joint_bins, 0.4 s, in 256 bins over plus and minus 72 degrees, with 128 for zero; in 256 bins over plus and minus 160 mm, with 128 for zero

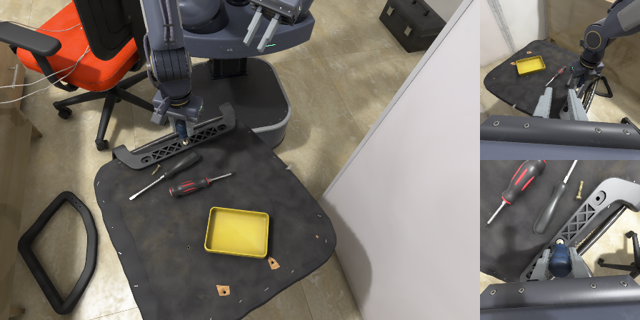R joints -6 38 -20 105 -13 35 30, 450 -273 627, 0 0 -100, -49 -87 0, 30. L joints -23 19 19 129 49 -14 113, 399 -77 837, 56 -59 -57, -73 -69 0, 26. Torso joints 297. Camera 943 -277 1275, -48 17 -86, 25 97 6

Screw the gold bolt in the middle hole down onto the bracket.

114 132 109 128 150 127 194 0 128 128 128 128 128 128 128 61 128
